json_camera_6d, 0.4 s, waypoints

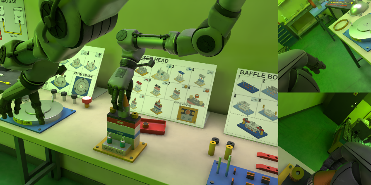R -58 47 948, -3 92 38, -44 33 -84, 38, tips 14 20 124, 23 73 126, 5 72 125, -11 40 59, -27 39 53. L -344 74 781, -4 93 38, 90 19 -39, 96, tips 15 12 123, 26 -105 124, 5 -106 125, -16 -106 122, -40 -102 103. Base. Camera 578, 4 -93 -38
{"right": {"position": [-0.058, 0.047, 0.948], "rotation": [0.899, 0.195, -0.391, -0.436, 0.333, -0.836], "gripper": 0.038, "thumb": [0.014, 0.020, 0.124], "index": [0.023, 0.073, 0.126], "middle": [0.005, 0.072, 0.125], "ring": [-0.011, 0.040, 0.059], "little": [-0.027, 0.039, 0.053]}, "left": {"position": [-0.344, 0.074, 0.781], "rotation": [0.430, -0.324, 0.843, 0.902, 0.193, -0.386], "gripper": 0.096, "thumb": [0.015, 0.012, 0.123], "index": [0.026, -0.105, 0.124], "middle": [0.005, -0.106, 0.125], "ring": [-0.016, -0.106, 0.122], "little": [-0.040, -0.102, 0.103]}, "base": [0.000, 0.000, 0.000]}

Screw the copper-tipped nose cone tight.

{"right": {"position": [-0.058, 0.048, 0.947], "rotation": [0.186, 0.375, -0.908, -0.982, 0.037, -0.186], "gripper": 0.023, "thumb": [0.017, 0.036, 0.121], "index": [0.022, 0.065, 0.123], "middle": [0.005, 0.066, 0.123], "ring": [-0.011, 0.041, 0.057], "little": [-0.027, 0.039, 0.051]}, "left": {"position": [-0.344, 0.074, 0.781], "rotation": [0.429, -0.324, 0.843, 0.902, 0.193, -0.385], "gripper": 0.096, "thumb": [0.015, 0.012, 0.123], "index": [0.026, -0.105, 0.124], "middle": [0.005, -0.106, 0.125], "ring": [-0.016, -0.106, 0.122], "little": [-0.040, -0.102, 0.103]}, "base": [0.000, 0.000, 0.000]}
